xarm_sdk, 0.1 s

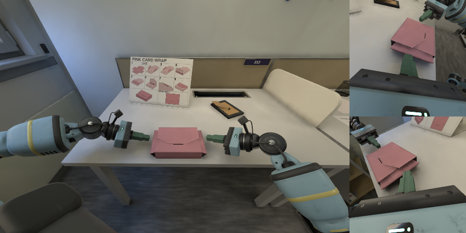R 611 40 792, 12 91 -39, 99 -12 1, 0. L 500 293 789, 51 -75 -42, -83 -56 1, 0. Base. Camera 234 36 1179, 72 33 -61, 41 -91 0
right.set_servo_cartesian([611.2, 39.6, 792.4, 178.4, -67.2, 84.5])
right.set_gripper_position(0)
left.set_servo_cartesian([500.2, 292.6, 789.0, 178.6, -65.2, -54.7])
left.set_gripper_position(0)
base.move(0.0, 0.0, 0.0)

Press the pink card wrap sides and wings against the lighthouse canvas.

right.set_servo_cartesian([605.9, 48.5, 790.3, 179.5, -66.9, 83.5])
left.set_servo_cartesian([503.6, 283.5, 789.5, 178.6, -65.2, -54.7])
left.set_gripper_position(1)
